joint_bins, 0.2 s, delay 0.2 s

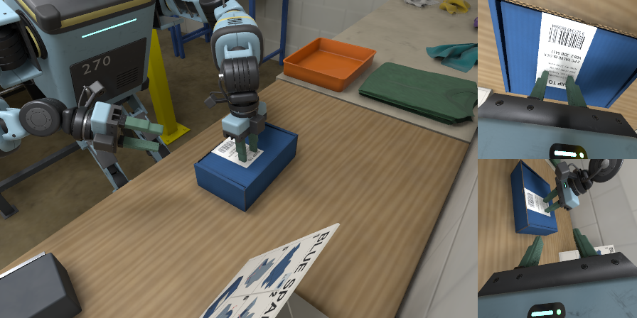R joints 101 66 -78 125 -123 25 -45, 541 -159 195, 63 68 -37, 47 4 88, 59. L joints 125 -2 -110 45 -74 78 -131, 648 22 92, 6 1 -100, -7 100 0, 35. Torso joints 384. Base. Camera 1024 -414 595, -50 54 -68, 75 66 -4

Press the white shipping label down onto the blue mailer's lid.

128 128 127 127 129 127 127 138 135 138 127 165 124 122 152 81 128 128 128 128
